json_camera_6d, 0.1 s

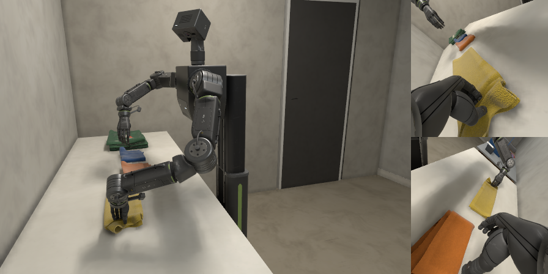R -419 7 1542, -1 88 47, 11 46 -88, 70, tips 12 -2 104, 18 81 105, 3 80 105, -11 81 102, -23 81 89. L -300 314 1063, 2 97 23, 29 22 -93, 5, tips 13 -33 102, 16 -51 105, 3 -49 105, -11 -48 103, -23 -47 92. Base. Camera 1372, -2 -97 -24
{"right": {"position": [-0.419, 0.007, 1.542], "rotation": [0.994, -0.046, 0.102, 0.111, 0.464, -0.879], "gripper": 0.070, "thumb": [0.012, -0.002, 0.104], "index": [0.018, 0.081, 0.105], "middle": [0.003, 0.080, 0.105], "ring": [-0.011, 0.081, 0.102], "little": [-0.023, 0.081, 0.089]}, "left": {"position": [-0.300, 0.314, 1.063], "rotation": [0.958, -0.083, 0.275, 0.287, 0.217, -0.933], "gripper": 0.005, "thumb": [0.013, -0.033, 0.102], "index": [0.016, -0.051, 0.105], "middle": [0.003, -0.049, 0.105], "ring": [-0.011, -0.048, 0.103], "little": [-0.023, -0.047, 0.092]}, "base": [0.000, 0.000, 0.000]}

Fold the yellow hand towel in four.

{"right": {"position": [-0.419, 0.007, 1.542], "rotation": [0.994, -0.046, 0.101, 0.111, 0.464, -0.879], "gripper": 0.070, "thumb": [0.012, -0.002, 0.104], "index": [0.018, 0.080, 0.105], "middle": [0.003, 0.080, 0.105], "ring": [-0.011, 0.081, 0.102], "little": [-0.023, 0.081, 0.089]}, "left": {"position": [-0.300, 0.317, 1.064], "rotation": [0.957, -0.087, 0.276, 0.289, 0.217, -0.933], "gripper": 0.000, "thumb": [0.018, -0.066, 0.082], "index": [0.016, -0.028, 0.094], "middle": [0.004, -0.038, 0.100], "ring": [-0.010, -0.041, 0.100], "little": [-0.023, -0.046, 0.092]}, "base": [0.000, 0.000, 0.000]}
